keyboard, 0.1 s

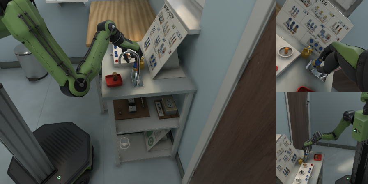R -23 553 837, 6 100 2, 96 -7 26, 29, tips 15 25 124, 24 69 126, 6 68 125, -10 40 65. Base. Camera 664, 1 68 73, 100 -1 0

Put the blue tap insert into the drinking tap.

> f3 s1 x1
